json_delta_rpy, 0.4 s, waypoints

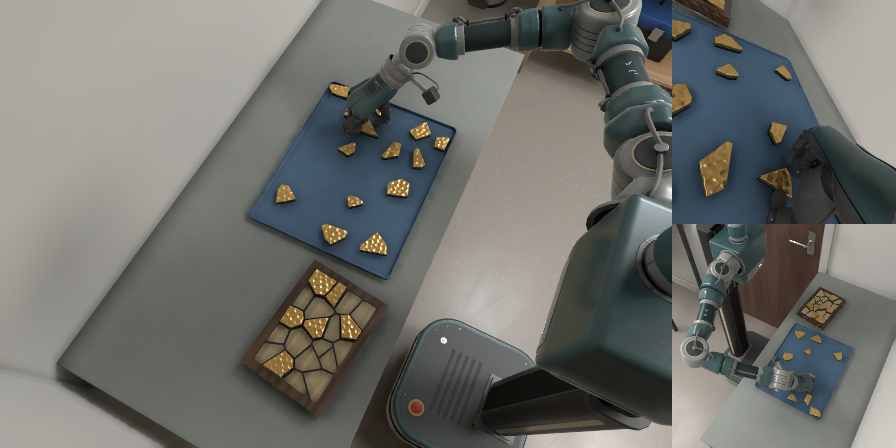R 526 -300 870, 0 0 -100, 64 77 0, 19, tips 17 23 107, 17 70 108, 6 44 74, -10 40 66, -21 39 60. Base. Camera 299 309 1759, 19 -38 -91, -89 -45 0

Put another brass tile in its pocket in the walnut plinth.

{"arm": {"position": {"x": -0.1, "y": 0.2, "z": -5.1}, "grip": 0.14, "thumb": {"thumb_x": 0.6, "thumb_y": 2.0, "thumb_z": -0.9}, "index": {"index_x": 0.7, "index_y": -4.4, "index_z": -0.9}, "middle": {"middle_x": 0.0, "middle_y": 0.0, "middle_z": 0.1}, "ring": {"ring_x": 0.0, "ring_y": 0.0, "ring_z": -0.9}, "little": {"little_x": 0.2, "little_y": -0.1, "little_z": 0.1}}, "base": {"forward": -0.1, "left": -0.1, "turn_left": 0.0}}
